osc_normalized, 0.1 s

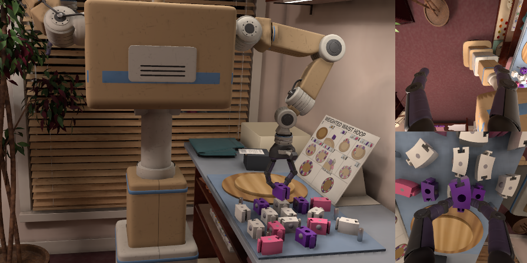R -27 -425 877, 0 0 -100, -5 100 0, 27, tips 0 -21 145, 0 23 146. L 298 279 1288, 0 0 -100, 0 -100 0, 126, tips 0 75 146, 0 -74 147. Base. Camera -1326 162 1390, 95 -21 -23, -21 -98 4

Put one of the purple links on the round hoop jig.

[0.150, 0.059, -0.003, -0.010, 0.000, -0.021, 0.80, 0.000, 0.000, 0.000, 0.000, 0.000, 0.000, 0.000, 0.000, 0.000, 0.000, 0.000, 0.000, -1.00, 0.000, 0.000, 0.000, 0.000, 0.000, 0.000, 0.000, 0.000, 0.000]
